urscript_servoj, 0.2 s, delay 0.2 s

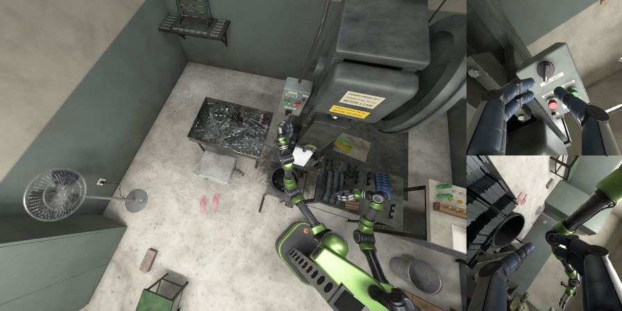R joints -39 55 77 42 -109 -103, 428 314 862, -75 58 -32, -56 -30 77, 30, tips 0 -24 145, 12 23 147, -12 23 147. L joints 72 68 81 9 -33 -120, 419 928 1201, 86 51 10, -46 68 57, 30, tips 0 24 146, 12 -23 147, -12 -23 147. Torso joints 230. Base. Camera -165 709 2167, 16 30 -94, 74 -67 -9
servoj([-0.6782, 0.9608, 1.3439, 0.7284, -1.8997, -1.7919]) # right
rq_move(195) # right
set_thumb([0.000, -0.024, 0.145]) # right
set_index([0.012, 0.023, 0.147]) # right
set_middle([-0.012, 0.023, 0.147]) # right
servoj([1.2547, 1.1893, 1.4105, 0.1567, -0.5740, -2.0902]) # left
rq_move(194) # left
set_thumb([0.000, 0.024, 0.146]) # left
set_index([0.012, -0.023, 0.147]) # left
set_middle([-0.012, -0.023, 0.147]) # left
set_torso([0.230])
set_base([0.000, 0.000, 0.0000])

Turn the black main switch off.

rq_move(194) # right
set_thumb([0.000, -0.024, 0.146]) # right
servoj([1.2061, 1.2882, 1.1566, 0.1023, -0.4168, -2.0736]) # left
rq_move(226) # left
set_thumb([0.000, 0.014, 0.146]) # left
set_index([0.012, -0.015, 0.147]) # left
set_middle([-0.012, -0.015, 0.147]) # left
set_base([0.000, 0.000, -0.0003])
